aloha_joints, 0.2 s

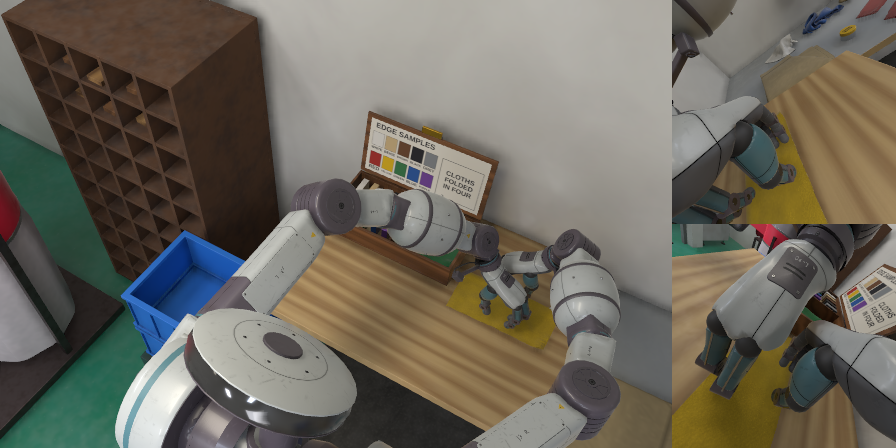R joints 100 29 -88 49 120 -69 -80, 882 -173 42, 1 -2 -100, -1 100 -2, 42, tips 21 27 153, 30 89 155, 6 90 155. L joints 122 0 -137 63 -12 36 107, 789 -175 41, 0 2 -100, -1 100 2, 42, tips 21 -27 153, 30 -89 155, 6 -89 154. Torso joints 486. Base. Camera -220 -305 1524, 54 34 -77, 52 -85 -1
[2.130, 0.008, -2.392, 1.104, -0.208, 0.623, 1.860, 0.35, 0.021, -0.027, 0.153, 0.030, -0.089, 0.155, 0.006, -0.089, 0.154, 1.740, 0.498, -1.541, 0.861, 2.100, -1.208, -1.389, 0.36, 0.021, 0.027, 0.153, 0.030, 0.089, 0.155, 0.006, 0.090, 0.155, 0.486, 0.000, 0.000, 0.000]

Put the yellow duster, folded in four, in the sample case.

[2.107, 0.015, -2.366, 1.093, -0.257, 0.624, 1.880, 0.36, 0.021, -0.027, 0.153, 0.030, -0.090, 0.155, 0.006, -0.089, 0.154, 1.732, 0.493, -1.540, 0.850, 2.100, -1.209, -1.406, 0.36, 0.022, 0.027, 0.153, 0.030, 0.089, 0.155, 0.006, 0.089, 0.155, 0.485, 0.000, 0.000, 0.000]
